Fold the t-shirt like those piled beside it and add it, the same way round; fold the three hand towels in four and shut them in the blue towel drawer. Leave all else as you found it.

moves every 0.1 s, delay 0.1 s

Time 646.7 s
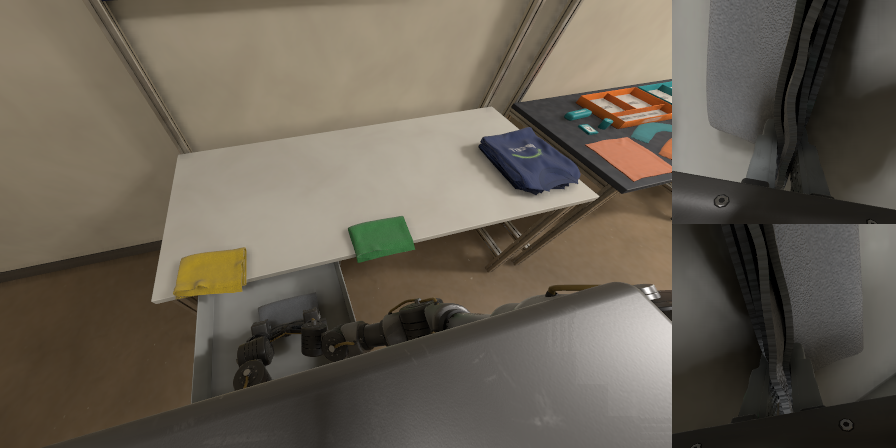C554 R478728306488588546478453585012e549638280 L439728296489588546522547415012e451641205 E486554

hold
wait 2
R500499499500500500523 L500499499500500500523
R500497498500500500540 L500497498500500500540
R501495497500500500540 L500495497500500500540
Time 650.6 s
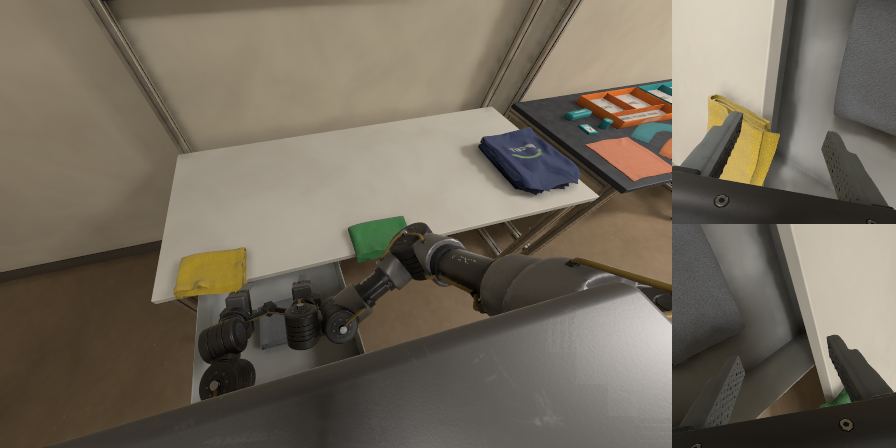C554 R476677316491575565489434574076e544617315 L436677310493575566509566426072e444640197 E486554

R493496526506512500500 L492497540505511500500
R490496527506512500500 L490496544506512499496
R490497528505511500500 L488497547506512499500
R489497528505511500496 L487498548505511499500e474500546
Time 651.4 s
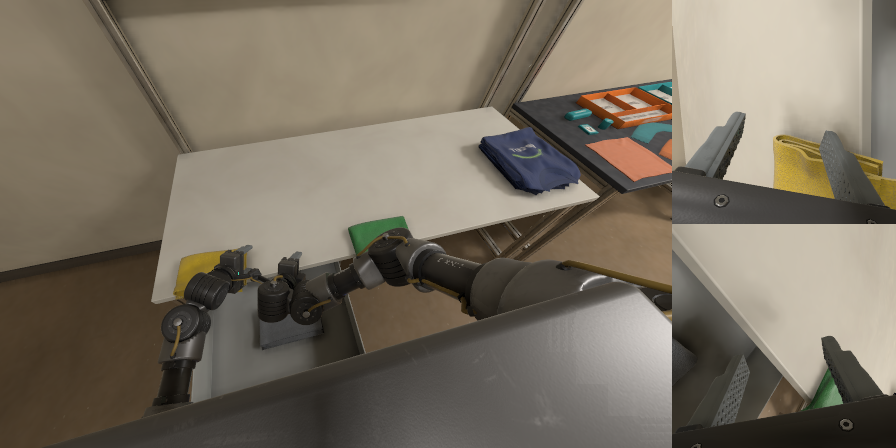C554 R469675336512565575510424565067e532616311 L428675342512565575490576435068e423642224 E486554

R499500504 L498499507
L500499502500501500500
R501499500500500500500
hold
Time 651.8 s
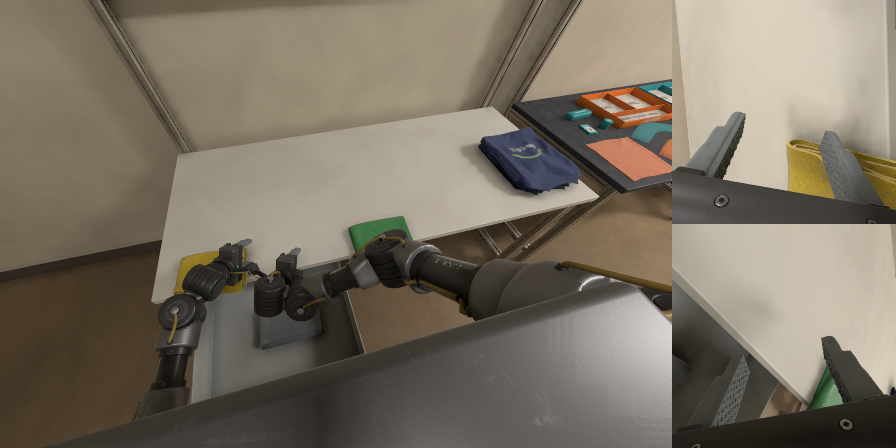C554 R468675338514564575512423563067e531616310 L427675346514564575488576437068e421642229 E486554

hold
B500500504
L500500500 B500500515
B500500531
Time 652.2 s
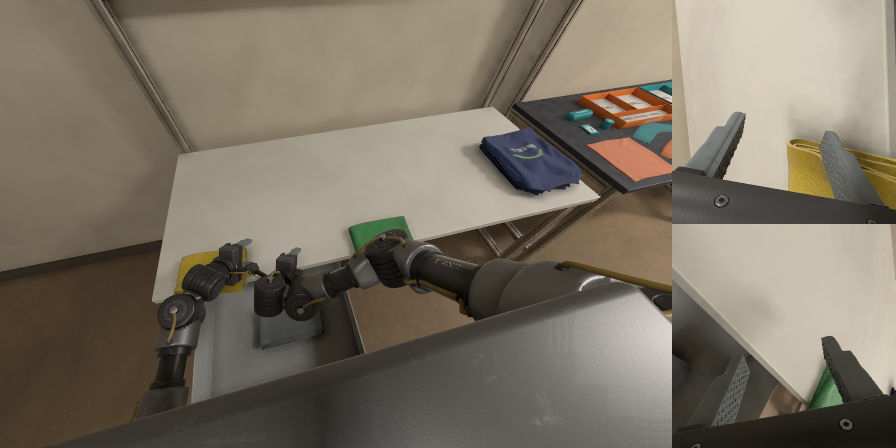C554 R468675338514564575512423563067e531616310 L427674346514564575488576437068e420641229 E486554

R498500499 L499500499 B500500546
B500500559
L498500499 B500500567
R499500499 L499500499 B500500572
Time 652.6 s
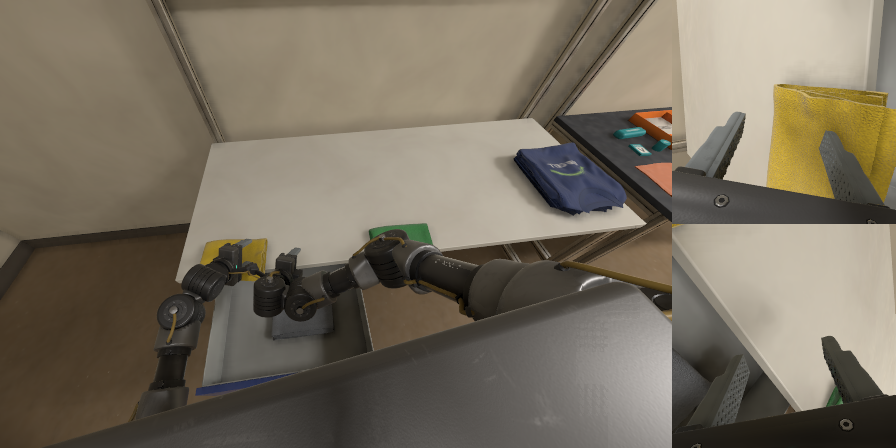C554 R467675338514564575512423563067e533616309 L427675346514565575488576437068e420641231 E486554

B500500572
B500500568
B500500561
B500500549
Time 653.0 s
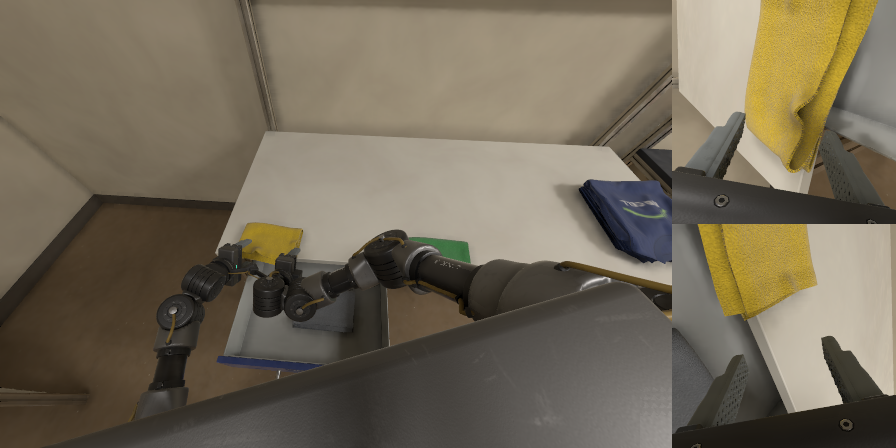C554 R467675338514564575512423563067e532616309 L427675346515564575488576437068e420642230 E486554

B500500536
R502500501 L501500501 B500500518
hold
L503500502
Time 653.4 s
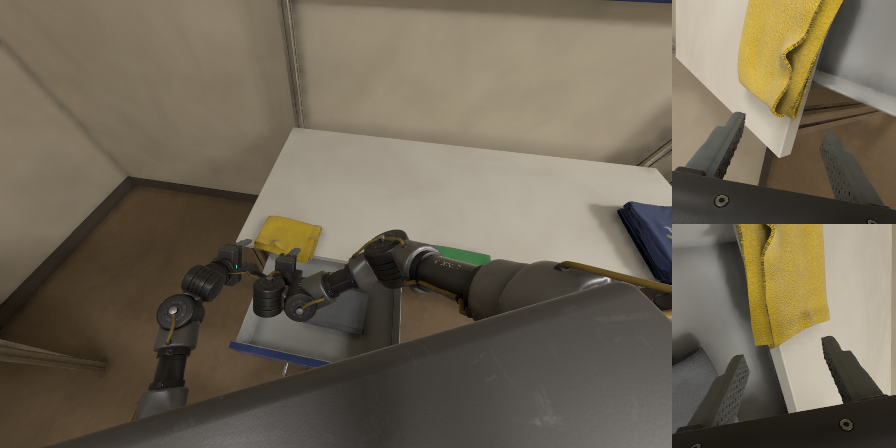C554 R468675338514564575512423563067e531616310 L427675346515564575488577437068e420641229 E486554

L502500501
hold
hold
R500502500 L500501501
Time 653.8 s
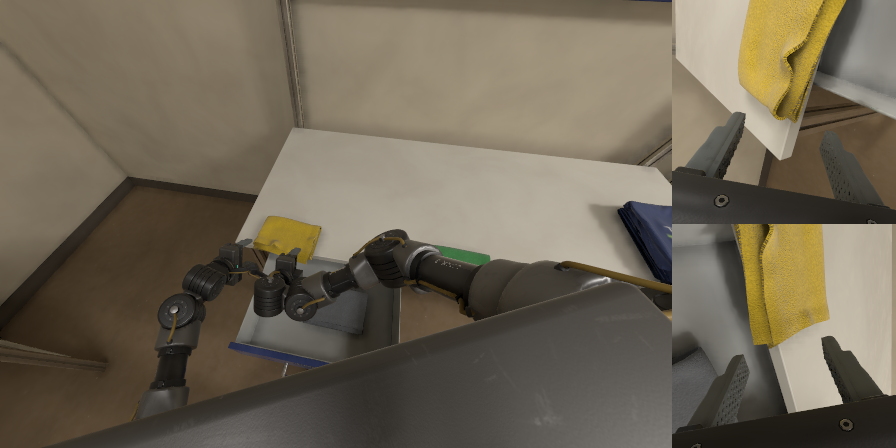C554 R468675338514564575512423563067e530616310 L427675346514564575488576437068e420641229 E486554

R501504500501499500500 L501501502
R501508501503498500500 L501503504499500500500
R501511501504498499500 L501505506
R501514502505497499500 L501507509498500501500
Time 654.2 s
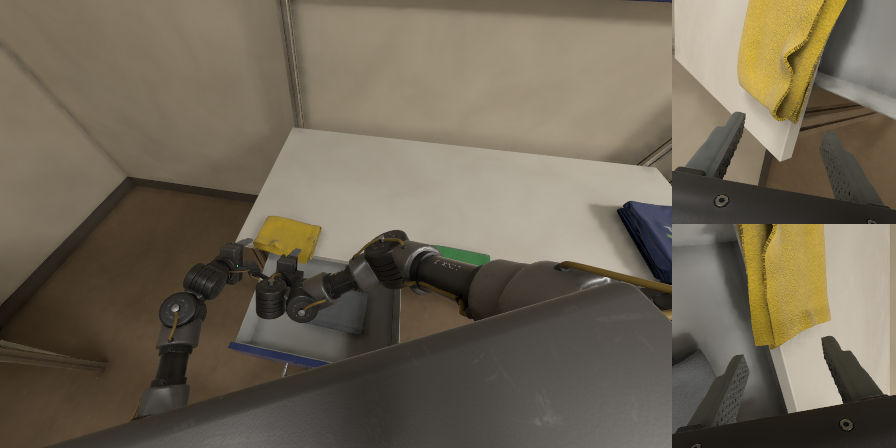C554 R468677339513562577511422561067e530616310 L427675347514565575488576436068e420641230 E486554

R501517502505497499500 L501508511498500501503
R501518504506496499500 L501510513497500501500
R501517505507496499500 L502512514497500500504
R501516506507495499500 L503512516497500500500
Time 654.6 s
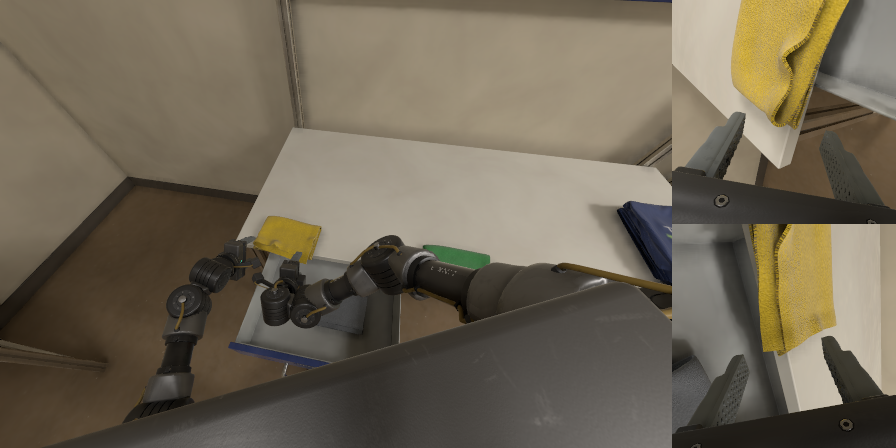C554 R468683340510556582507417556067e529618307 L428679352514567573487574434072e420641235 E486554

R501515507507496500500 L503513516
R501514509506497499500 L502514517498499501500
R501513512507499499500 L503516517497499501500
R501511515507500499500 L504516518497500501500
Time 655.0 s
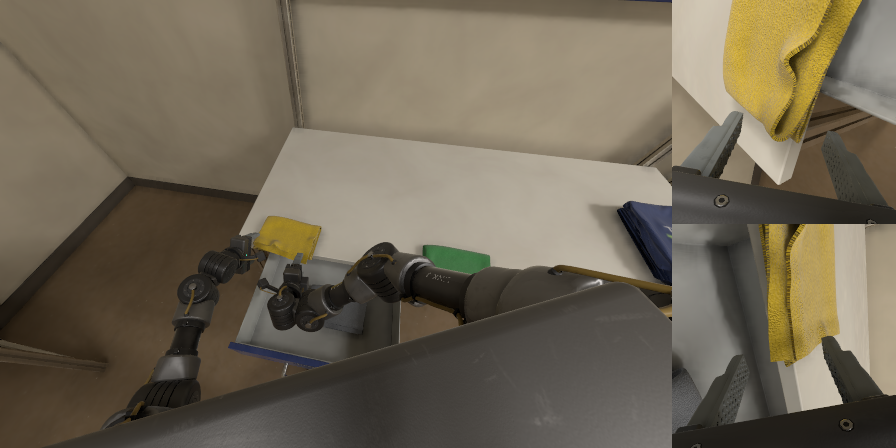C554 R469689343507548587503412548067e527620303 L429684358513570571487572432072e421639242 E486554

R502509517507500500500 L504515518
R502507519 L503512515499500500500
R502506519502500500500 L503509512499500500500
R502504518 L501505509
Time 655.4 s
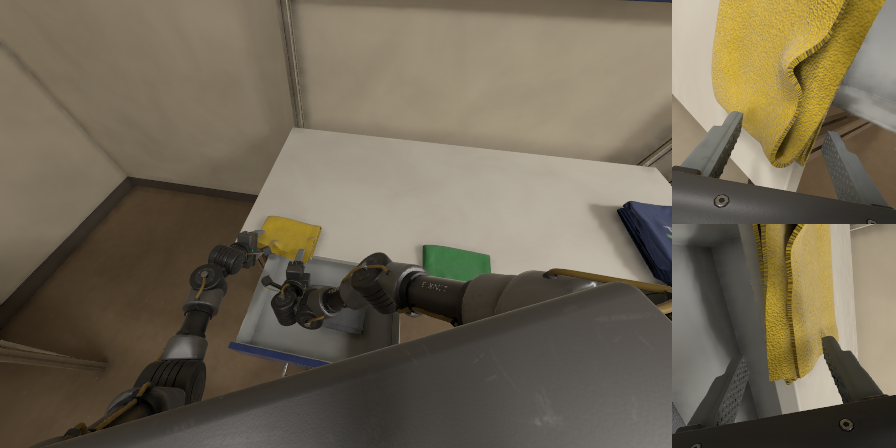C554 R469693350507541591503409541067e523622298 L430690365513571569487570430072e422637251 E486554

R501502516 L501503506
R500500512 L501502503
R500500507 L501501502
R501500503
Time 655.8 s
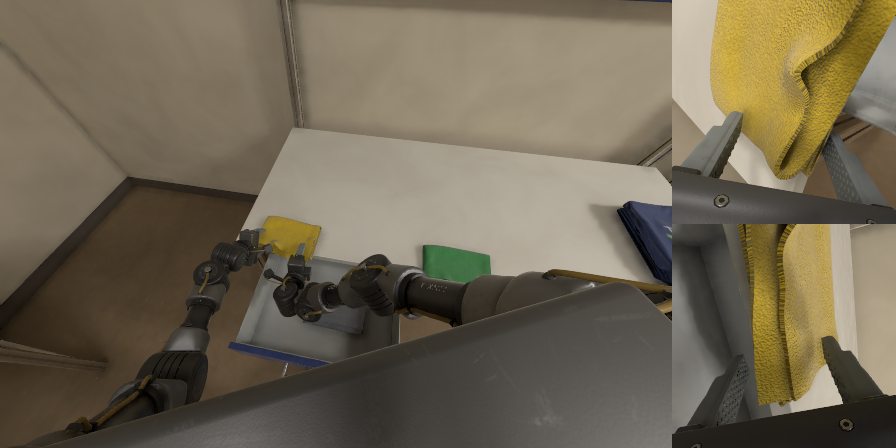C554 R469694356508541591503409541067e522622297 L430691367513572569487570430072e422635254 E486554

hold
hold
hold
R500501500500500500495 L500503499500500500495
R500502499 L500506498
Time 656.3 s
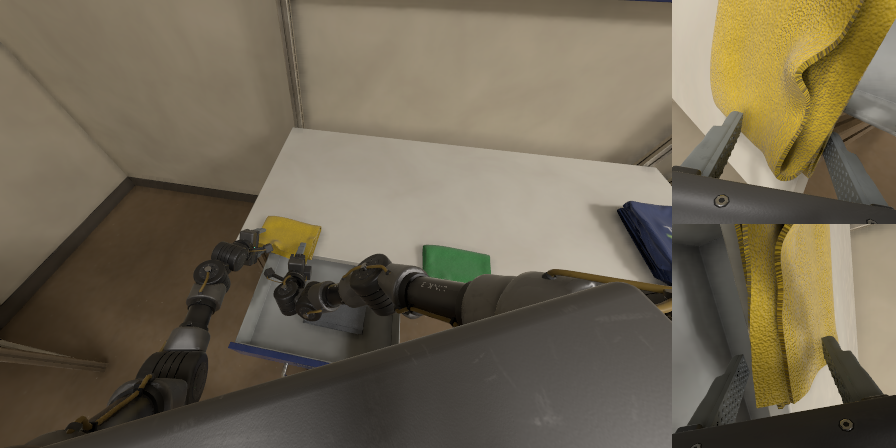C554 R470694356508541591503409541067e523622297 L430691367513572569487570430072e422635254 E486554

R500503498 L500508497
R500503498500500500495 L499507498500500500495
R500503499 L499507498
R499504499500499500495 L499506498500500500495
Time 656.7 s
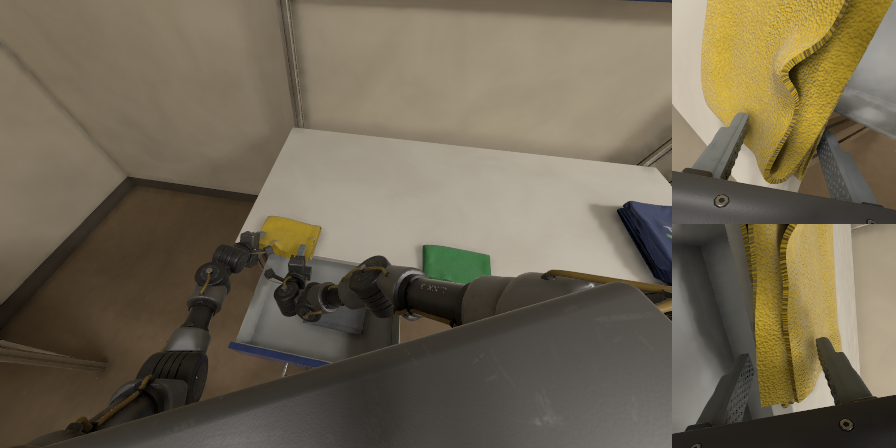C554 R470695356508541591503409541057e522622296 L430694367513572569487570430062e422635254 E486554

R499504498 L500505498
R500503498500500500495 L500504499500500500497
R500502499e498499500 L500503498502500500500
R500503499e499498502 L500502497505500499495
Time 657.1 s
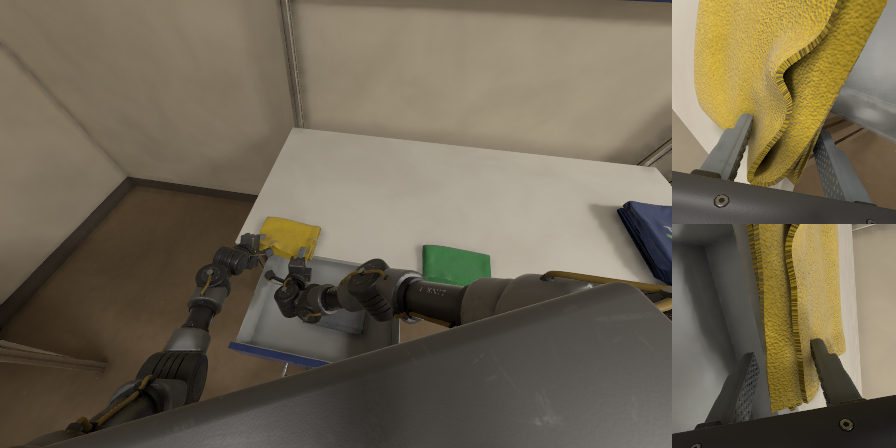C554 R469696355507541591503409541047e521623295 L430696366513571569487570430055e422635254 E486554

R500502500 L499502496507500499500
L499502496507500499496
L499502496507500499500
L499502496507500499496
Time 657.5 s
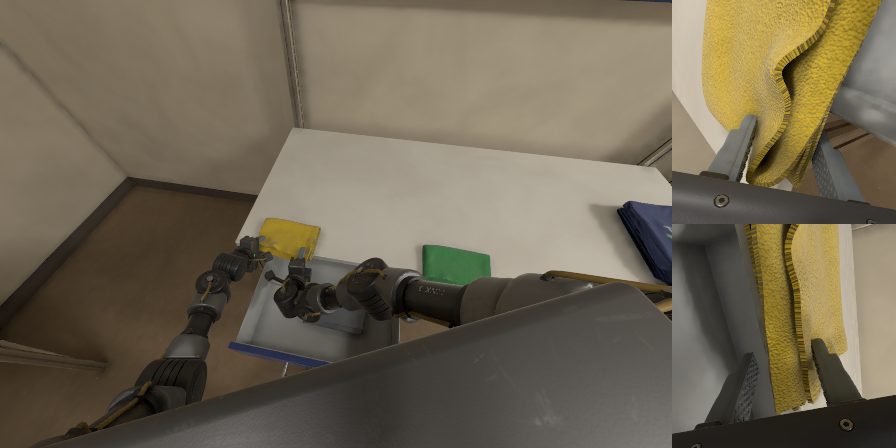C554 R469696355507540591503408540048e521622295 L430695366514565575488576436048e422637251 E486554

L499502497506500499500
R500501500500500500495 L499501497505500499495
R500500499 L499501497
R500499499 L499501497500500499495e504502496
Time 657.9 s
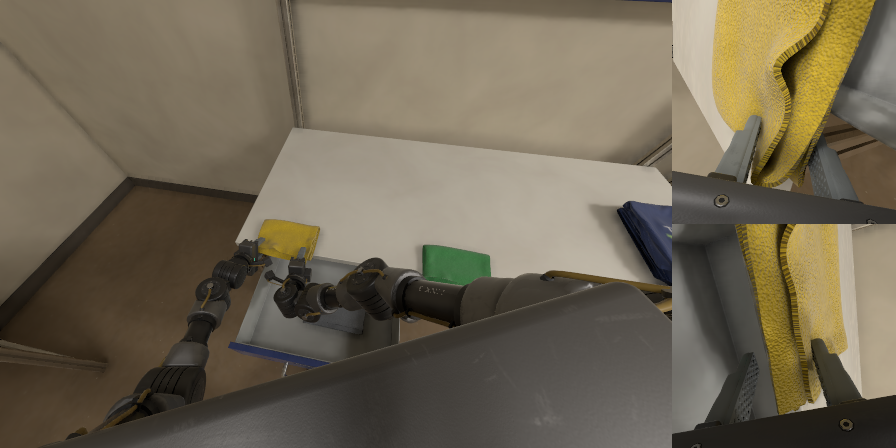C554 R469696355507540591503408540048e521622295 L430695365515558580489582444041e422638248 E486554

R500499498499500500495 L499499498e504501497
R500498499 L500500497499500500495e502501497
R500498499499500500495 L500500498
R500498499 L500500497499500500495
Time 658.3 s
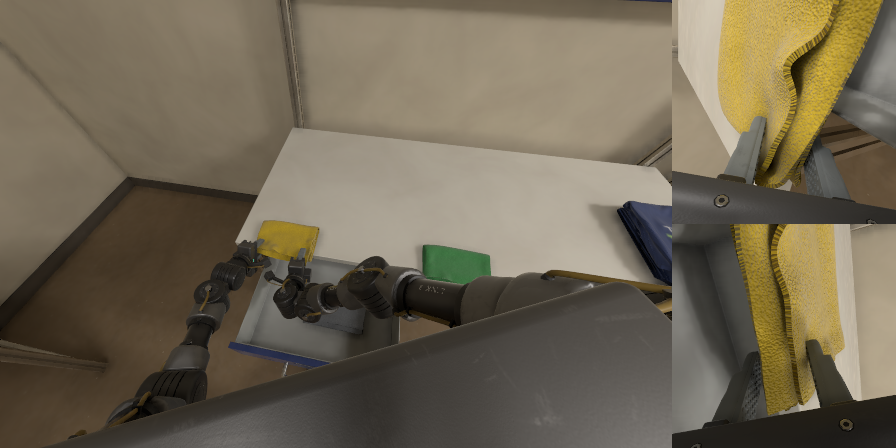C554 R469695355507540591503408540040e521622296 L430694364515557581490582444033e423638246 E486554

R500498499499500500495 L499499498
R500498499 L499500497499500500495
R500498499500500500495 L499500498
R500498499 L499500497499500500495
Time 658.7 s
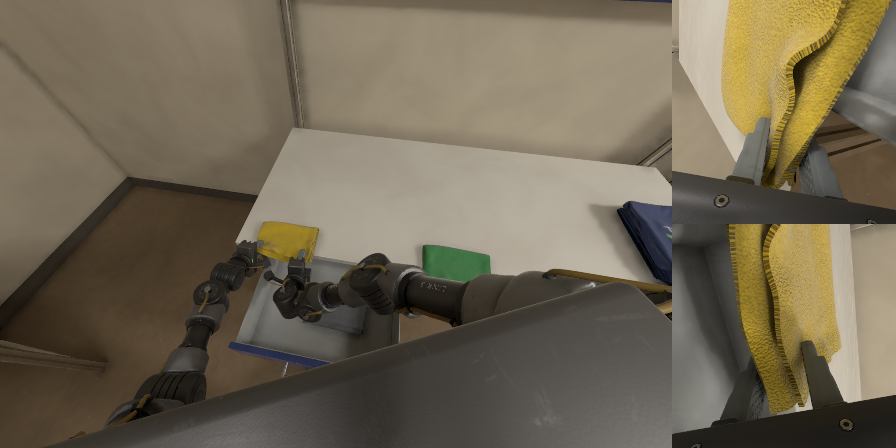C554 R469694354507541591503409541031e522621298 L430693363515557581490582444025e423639245 E486554

R500498499500500500495 L499499497
R500498499 L499499497499500500495
R500498499499500500495 L500499498
R500498499 L500499498500500500495
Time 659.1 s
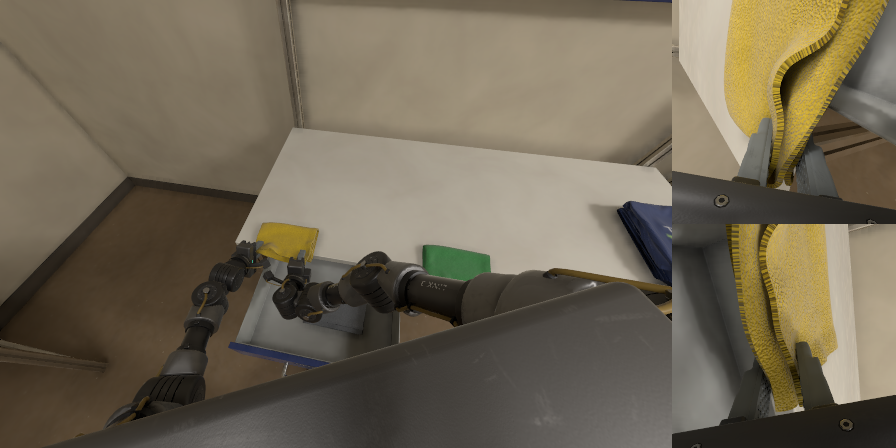C554 R469693354507540591503408540023e523621299 L430693362515557581490582444020e422639244 E486554

R501499500500500500495
L499500499500500500495
R501500500500500500495
R500500500
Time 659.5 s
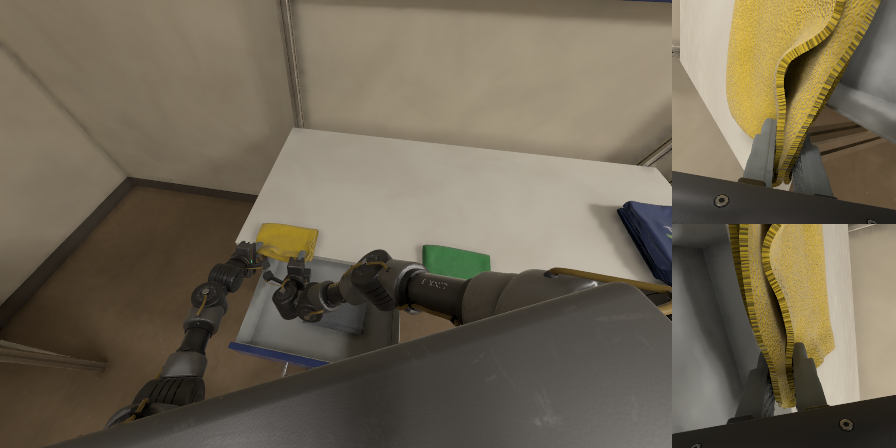C554 R469693353507540591503408540016e523621300 L430692362515557581490582444015e422639244 E486554

R500500501500500500496 L500501501500500500495
R500500501
R500500501500500500496 L500500500499500500505
hold
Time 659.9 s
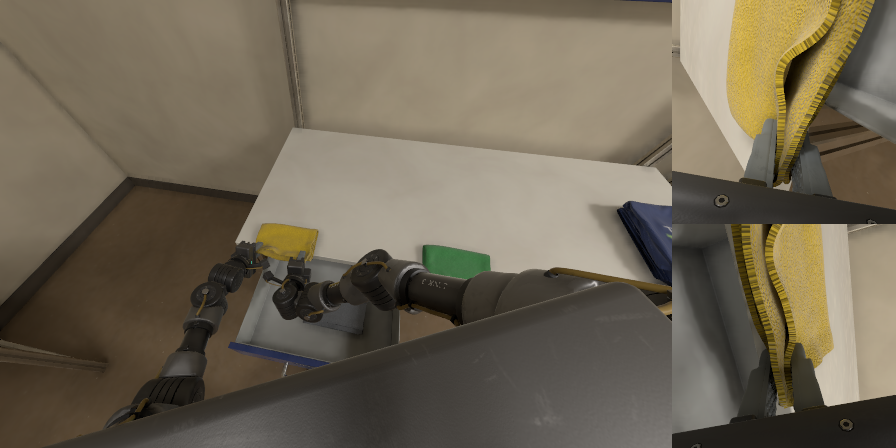C554 R469692353507540591503408540013e523621300 L429692362515557581490582444014e422639244 E486554

R500500501499500500505 L500500500
hold
hold
R500500500
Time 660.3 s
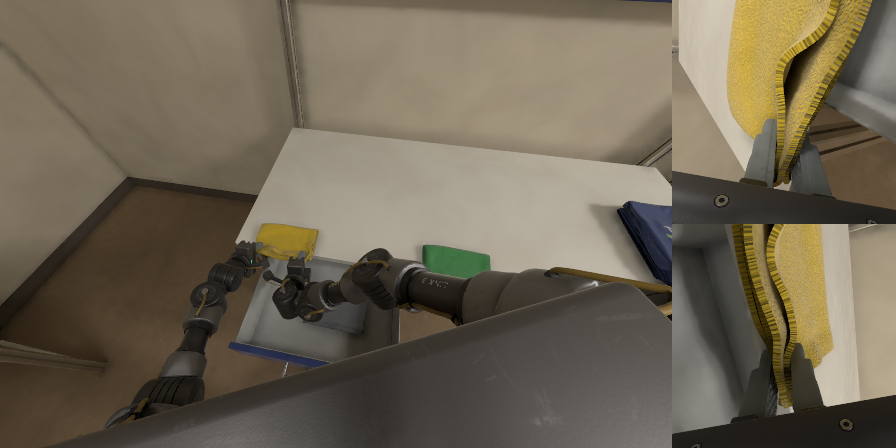C554 R469692353507541591503409541012e523620300 L429692362515557580490582444014e422639244 E486554

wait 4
Re499498503
Re498494507
Re497492510
Re497492509
